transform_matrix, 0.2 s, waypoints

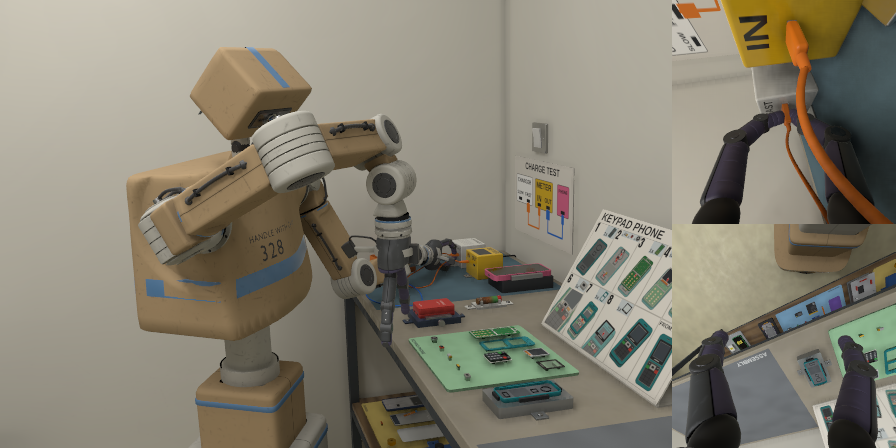R 368 -179 187, 0 0 -100, 0 100 0, 126, tips 0 -74 146, 0 74 147. L 331 798 45, 42 89 -20, -14 -15 -98, 0, tips 0 12 146, 0 -5 143. Base. Camera 607 -1211 581, -30 93 -21, 95 30 -5
right matrix: -1.000 0.000 -0.002 0.368 0.000 1.000 0.000 -0.179 0.002 0.000 -1.000 0.187; gripper: 0.126; thumb: 0.000 -0.074 0.146; index: 0.000 0.074 0.147
left matrix: 0.896 -0.138 0.422 0.331 -0.441 -0.151 0.885 0.798 -0.059 -0.979 -0.196 0.045; gripper: 0.000; thumb: 0.000 0.012 0.146; index: 0.000 -0.005 0.143
base: 0.000 0.000 0.000

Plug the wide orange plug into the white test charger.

right matrix: -1.000 0.000 0.000 0.370 0.000 1.000 0.000 -0.177 0.000 0.000 -1.000 0.187
left matrix: 0.894 -0.138 0.426 0.329 -0.444 -0.146 0.884 0.797 -0.060 -0.980 -0.191 0.045; thumb: 0.000 -0.022 0.125; index: 0.000 0.030 0.117
